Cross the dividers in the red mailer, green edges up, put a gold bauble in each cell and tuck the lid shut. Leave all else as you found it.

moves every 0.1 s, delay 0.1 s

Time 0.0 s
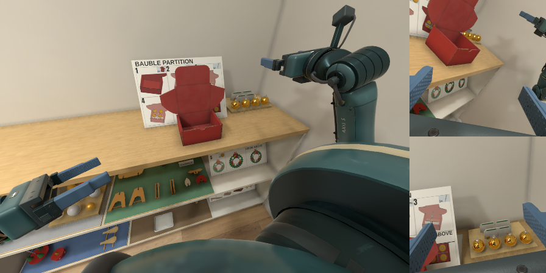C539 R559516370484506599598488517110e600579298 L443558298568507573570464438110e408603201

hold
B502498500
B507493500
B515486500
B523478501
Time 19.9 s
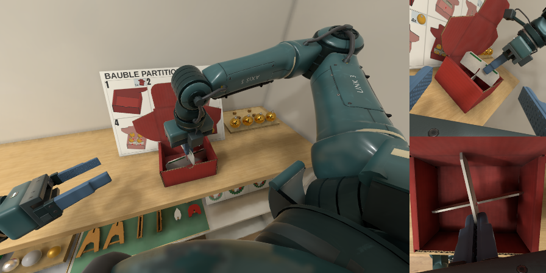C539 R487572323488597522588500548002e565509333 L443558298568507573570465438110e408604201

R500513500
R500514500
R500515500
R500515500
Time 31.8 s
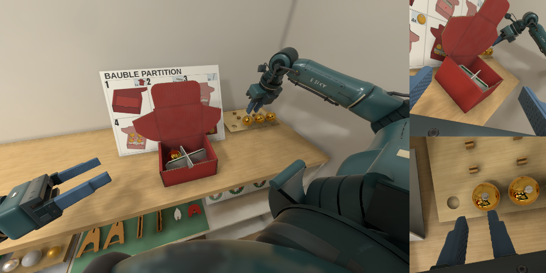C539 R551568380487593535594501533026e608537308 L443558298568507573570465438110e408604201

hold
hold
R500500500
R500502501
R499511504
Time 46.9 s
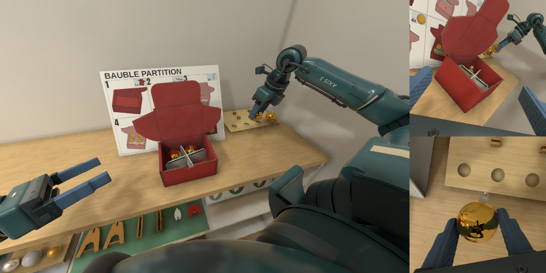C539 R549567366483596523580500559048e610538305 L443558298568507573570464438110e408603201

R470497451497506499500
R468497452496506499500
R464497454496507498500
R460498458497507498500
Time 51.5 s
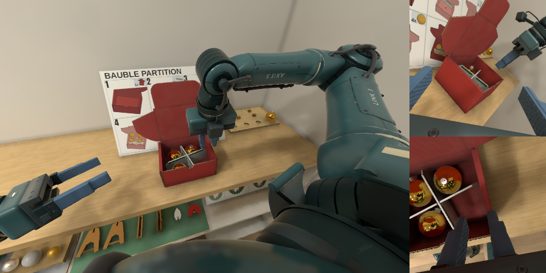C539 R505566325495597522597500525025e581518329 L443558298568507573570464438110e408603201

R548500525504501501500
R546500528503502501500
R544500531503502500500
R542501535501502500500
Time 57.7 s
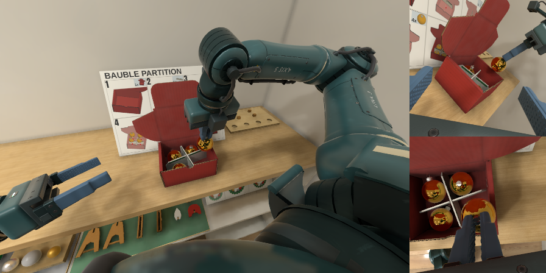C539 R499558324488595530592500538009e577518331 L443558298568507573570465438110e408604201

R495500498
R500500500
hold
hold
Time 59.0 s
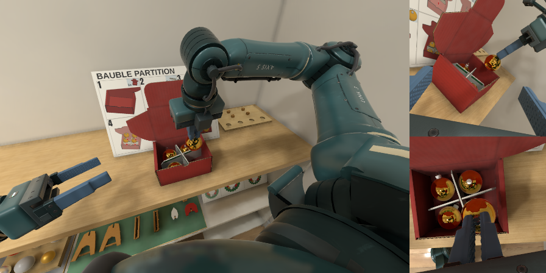C539 R491558325486595529590500543009e569516334 L443558298568507573570465438110e408603201

R486500506500496500500 B494504482
R485500505501496500500 B493504480
R484500506501496500500 B493504479
R484500506500496500500 B492505477
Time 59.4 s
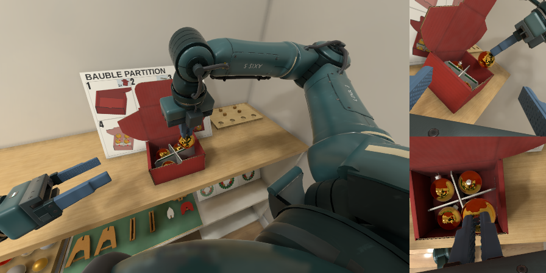C539 R485558328485595529588500548009e564516336 L443558298568507573570464438110e408603201

R483500506500496501500 B492505477
R482500506500495501500 B492505476
R481500506500495500500 B492505476
R481500506500495500500 B492505475
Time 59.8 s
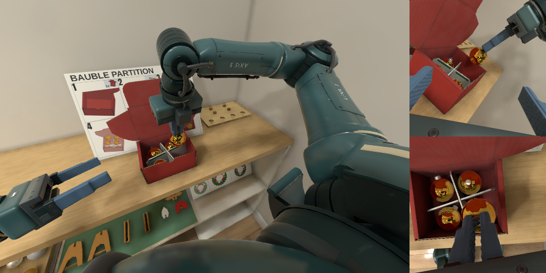C539 R478558330482595527584500554009e559516337 L443558298568507573570464438110e408603201

R481500505500495500500 B492505475
R481500505500495500500 B492505475
R481500504500495500500 B491505475
R481500504500495501500e486496500 B491505476
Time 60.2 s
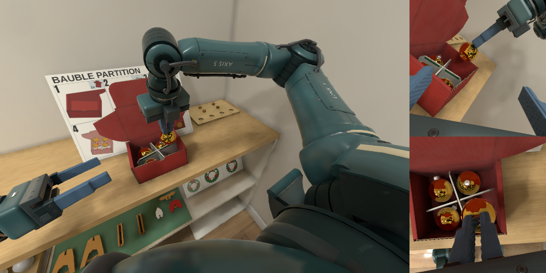C539 R470558332481595526580500560009e552516338 L443558298568507573570464438110e408603201

R482500504500496501500e486497500 B492505476
R483500503500496500500 B493505477
R483500503500496500500 B493505478
R484500502500496500500 B493504479
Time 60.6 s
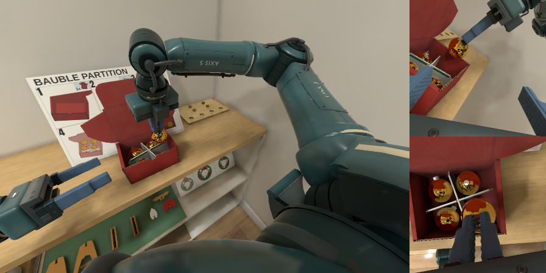C539 R463558334479595525576500565009e546515338 L443559298568507573570464438110e408604200

R485500502500496500500 B493504481
R486500502500496500500 B493504482
R487500501501497501500 B494504484
R488500501501497501500 B495503485
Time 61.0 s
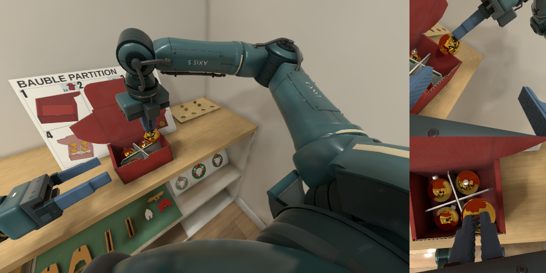C539 R456558335478595523573500569009e541515338 L443558298568507573570464438110e408604201

R490500501 B496502487
R491500501500498500500 B496502489
R493500501500498500500 B497502491
R495500500 B498501493
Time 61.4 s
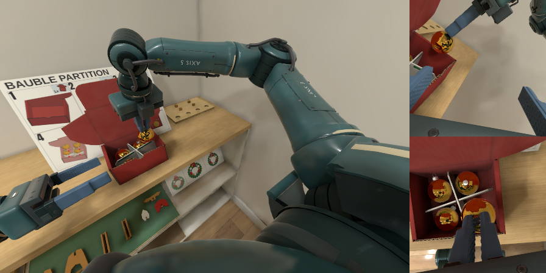C539 R452558335477594523570500571009e538515338 L443558298568507573570465438110e408604201

R497500500 B499501495
hold
hold
hold
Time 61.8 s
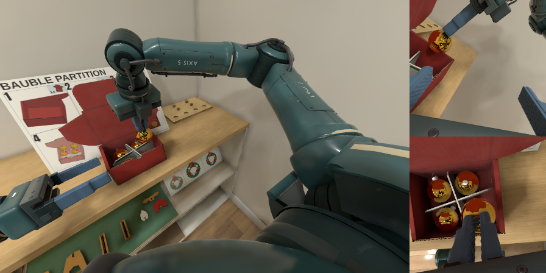C539 R451558335476594523570500572009e537515338 L443558298568507573570465438110e408604201

R500500501
hold
hold
R500502500
R499512499500499500500
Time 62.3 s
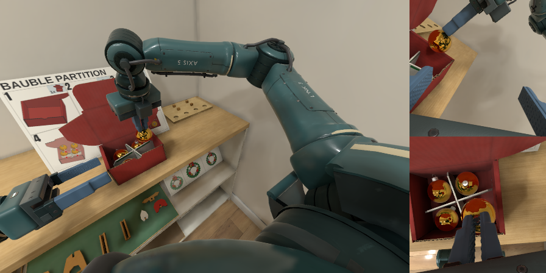C539 R451558335476594523570500572009e537515338 L443558298568507573570464438110e408604201

R498523498500498500500
R498531498
R499532499500499500500
R500530500
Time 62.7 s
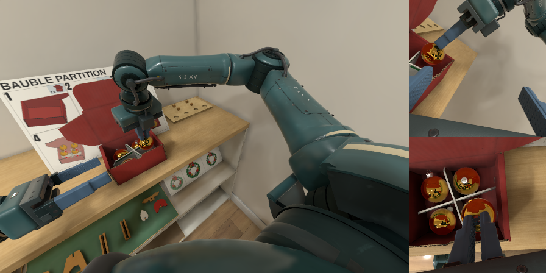C539 R450568335476594523569500573009e537519339 L443558298568507573570464438110e408604201

R500526500
R500521500
R500515500500500500512
R500508499
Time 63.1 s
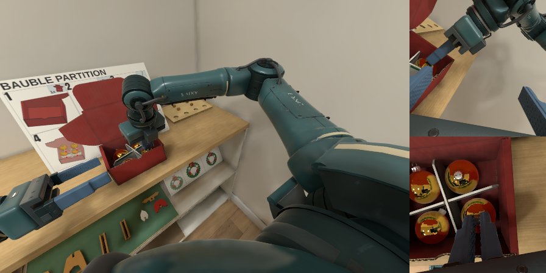C539 R450578335476594522568500573009e536525340 L443558298568507573570464438110e408604201

hold
R500500500
hold
hold
R500485500500498499500
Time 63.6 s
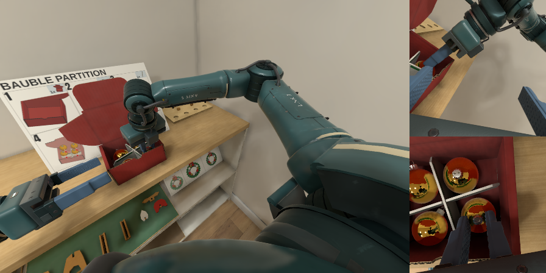C539 R450579335476594522568500573021e536526340 L443558298568507573570464438110e408604201

R500469500500496499500
R498454501501492498500
R497449502502488496479
R493446504503484494500e489472491
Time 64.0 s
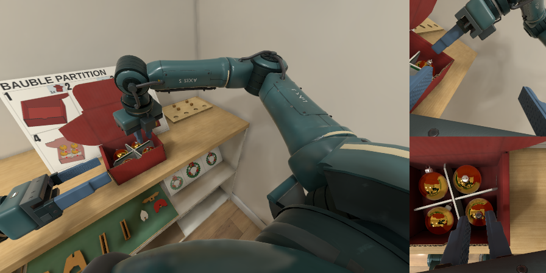C539 R450566335477595521562498578021e536521339 L443558298568507573570465438110e408604201

R489447507503482494500
R487449508502482494500
R486450509502482494500
R486451510503482494500
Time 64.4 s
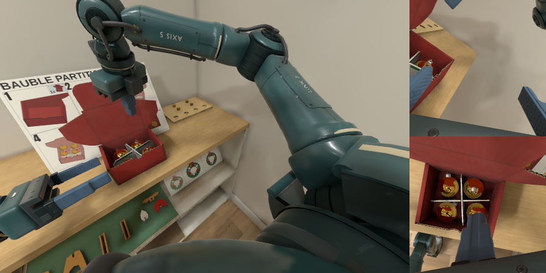C539 R446544338480596519540490591000e530510335 L443558298568507573570464438110e408603201

R485453513503482494500
R482459518503482495500
R479466522503482495500
R480474523503484495500
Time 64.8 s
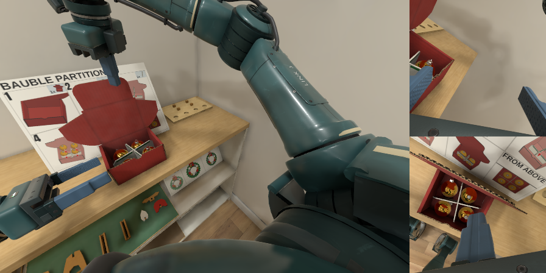C539 R439525344483597518514485598000e519502328 L443558298568507573570465438110e408603201

R483482520503487496500
R490490513
hold
R500500502501500500500
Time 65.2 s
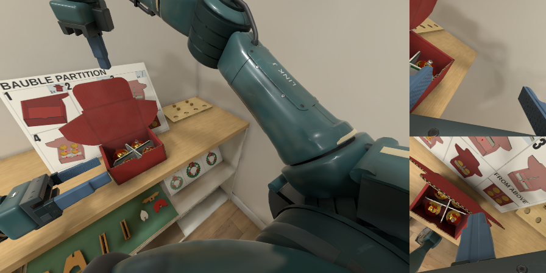C539 R433518350485597518498482598000e505499318 L443558298568507573570464438110e408603201

hold
hold
R499511500499500499500
R499521500498500498500
R501521498
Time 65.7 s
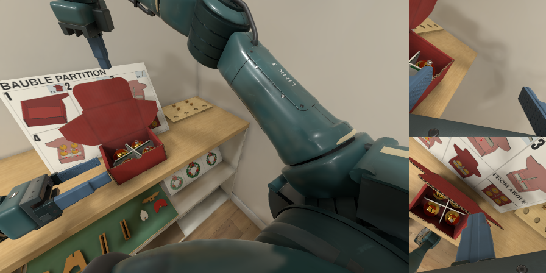C539 R433520351485597518498481598000e505500319 L443558298568507573570465438110e408604201

R505513494
R508507491501500501500
R510508489501500502500
R513510486502500502500
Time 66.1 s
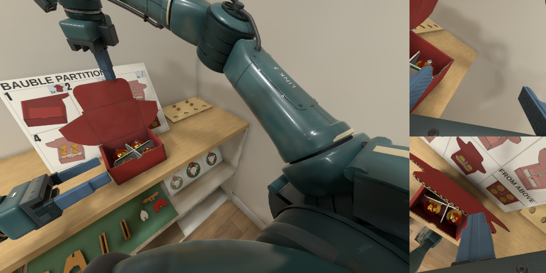C539 R435525349486597518498482598000e509502323 L443558298568507573570465438110e408604201

R515512482503500502500 L499499502499500501460
R517516481503500502500 L494491505496502506460
R517520481503500502500 L489482509493504512460
R515523483503500502500 L486476512491505515460
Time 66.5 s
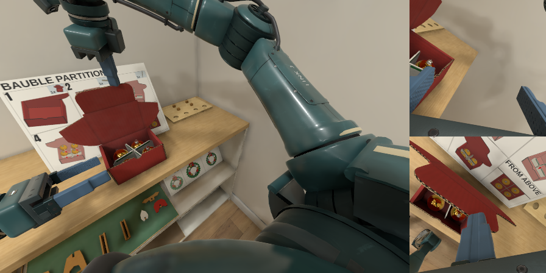C539 R441527341481596522499477597000e520503329 L443557299568511572571466438101e405602204

R512520487502500502500 L486476512490505516460
R504507496 L485476511491504516460
R496493505498500498500 L485476511491505516460
R489482513496500496500 L484479511491505516465
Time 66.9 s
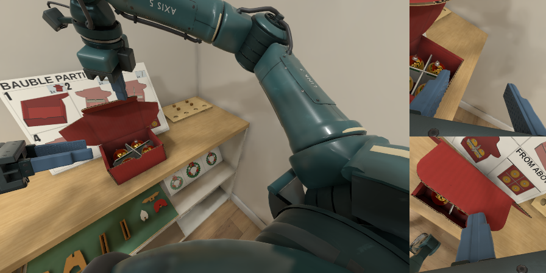C539 R446533335478594526500474597000e528505332 L437547303568535564573474437065e389584220

R488478517496499496530 L484481511490505516500
R494481522495494497500 L483484511490505516500
R503487525495488498500 L483486511491505516500
R510494528495485499500 L483489512491505516500
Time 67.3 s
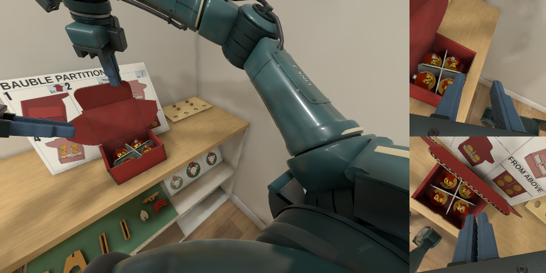C539 R442525342482597519495480598008e521502328 L430539308562559553573482435030e383565233

R514497528495483499500 L483492513491505516500e498457517
R515498528495482499500 L482496514491505516500e497453511
R515500526495482499500 L480499514491504516500e498453507
R513505524495482499500e499503500 L479502515491504516500e502455507
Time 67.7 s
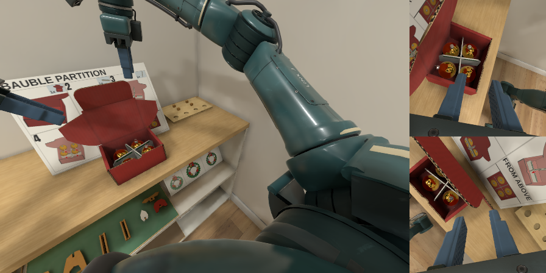C539 R447523354481598507472488595030e521504330 L423536313549578539571489431030e382546241

R511512521494482499500e496506501 L478505516491505517500e507458509
R505525515495483500500e495515506 L477509517491505516500e509462511
R500538510495483499500 L477511518491505516500e514466514
R499539506496486499500 L478512518492504515500e516471515
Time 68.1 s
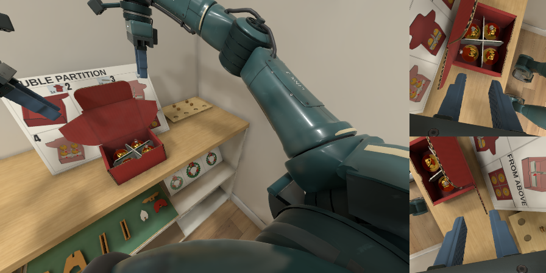C539 R451529362481598494448495586030e520508331 L413538320532592525568496427030e385529245

R498530502497490500500 L481510515493504513500e516477513
R499516501499495500500 L488506509496502508500
R499506500 L495502503
hold
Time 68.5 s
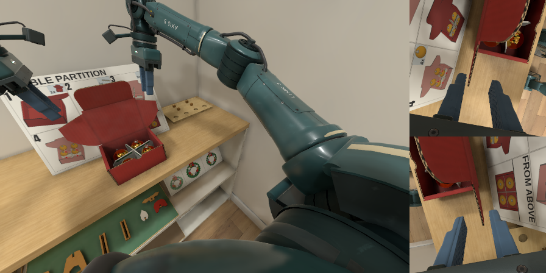C539 R451542364484598487436499577030e519515333 L406542325516598514564500423030e391519250

hold
R499508500499500500492 L500509503500500500492
R497515499499500499500 L500518506499500499500
R496519499499501499500 L500522506
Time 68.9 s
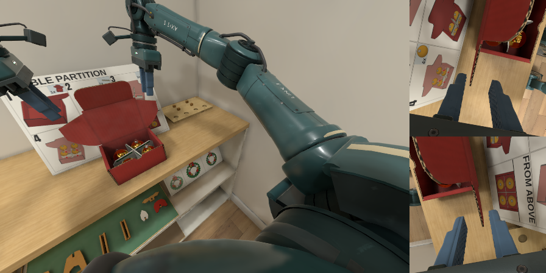C539 R451543364484598487436499577025e519515334 L405543326515598514564501424030e391520250

R497516498 L501519504
R498514498 L502516502
R498513498 L503514502
R499508499 L501509502
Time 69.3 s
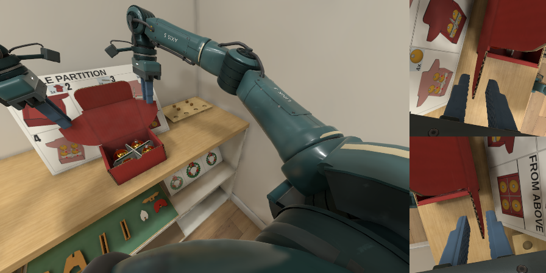C539 R449550363485598486436501577022e520519335 L406551328516598513564500424022e390524251

L500503501
R500500500
R500500500500500500478 L501500500500500500478
hold
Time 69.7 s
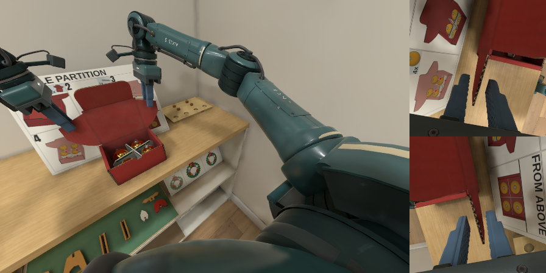C539 R449552363484598487436501577022e520520335 L406553328516598513564500423022e390525251

hold
hold
hold
hold
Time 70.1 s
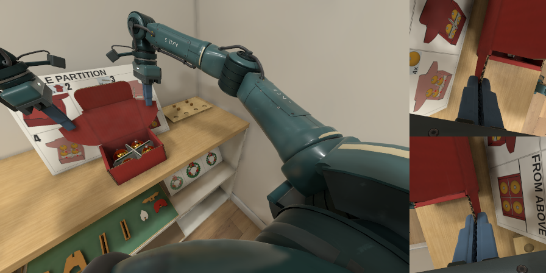C539 R449552363484598487436501577002e520520335 L406553328516598513564500424002e390525251

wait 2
R501500498500507500500 L502500498500493500500
R503500496500515500500 L504500496500485500500
R503500494500519500500 L505500495500481500500
R503500493500520500500 L505500495500480500500
